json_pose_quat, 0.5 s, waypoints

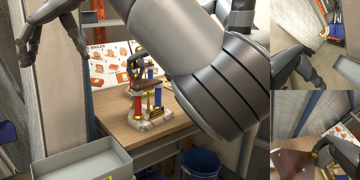R 485 -35 197, 0 0 -100, 97 25 0, 17, tips 18 30 123, 25 63 125, 6 64 125, -13 42 57. L 292 440 408, 0 -1 -100, -64 -77 1, 96, tips 17 13 122, 29 -106 123, 6 -107 125, -18 -107 121. Base. Camera -138 667 509, 62 -69 -38, -75 -66 -3
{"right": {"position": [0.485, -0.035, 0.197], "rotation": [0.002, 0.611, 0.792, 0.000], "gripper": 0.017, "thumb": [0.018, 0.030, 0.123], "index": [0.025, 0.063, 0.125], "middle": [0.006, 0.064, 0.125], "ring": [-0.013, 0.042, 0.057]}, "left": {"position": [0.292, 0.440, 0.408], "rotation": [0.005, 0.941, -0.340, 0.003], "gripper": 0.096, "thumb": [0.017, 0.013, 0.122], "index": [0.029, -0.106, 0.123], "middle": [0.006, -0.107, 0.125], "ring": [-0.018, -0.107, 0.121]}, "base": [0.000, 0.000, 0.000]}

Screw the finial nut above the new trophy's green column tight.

{"right": {"position": [0.487, -0.037, 0.197], "rotation": [0.006, 0.926, 0.378, -0.002], "gripper": 0.003, "thumb": [0.018, 0.040, 0.120], "index": [0.024, 0.056, 0.122], "middle": [0.006, 0.058, 0.122], "ring": [-0.013, 0.041, 0.058]}, "base": [0.000, 0.000, -0.001]}
